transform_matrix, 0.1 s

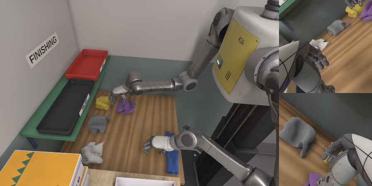R 610 -179 107, 0 0 -100, 100 0 0, 45, tips 14 20 134, 25 81 136, 6 81 135, -12 81 132. L 360 145 121, 14 -2 -99, -98 17 -14, 50, tips 13 -18 134, 25 -84 135, 6 -84 135, -11 -84 131. Base. Camera 437 574 885, 3 -75 -66, -100 -8 4
right matrix: 0.002 1.000 -0.004 0.610 1.000 -0.002 0.000 -0.179 0.000 -0.004 -1.000 0.107; gripper: 0.045; thumb: 0.014 0.020 0.134; index: 0.025 0.081 0.136; middle: 0.006 0.081 0.135; ring: -0.012 0.081 0.132
left matrix: -0.169 -0.976 0.137 0.360 -0.986 0.167 -0.025 0.145 0.001 -0.139 -0.990 0.121; gripper: 0.050; thumb: 0.013 -0.018 0.134; index: 0.025 -0.084 0.135; middle: 0.006 -0.084 0.135; ring: -0.011 -0.084 0.131
base: 0.000 0.000 0.000

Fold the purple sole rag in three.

right matrix: 0.002 1.000 -0.004 0.611 1.000 -0.002 -0.001 -0.178 -0.001 -0.004 -1.000 0.092; gripper: 0.038; thumb: 0.015 0.025 0.134; index: 0.025 0.076 0.135; middle: 0.006 0.077 0.135; ring: -0.012 0.077 0.132
left matrix: -0.169 -0.976 0.137 0.361 -0.986 0.167 -0.024 0.145 0.001 -0.139 -0.990 0.121; gripper: 0.049; thumb: 0.013 -0.018 0.133; index: 0.025 -0.083 0.135
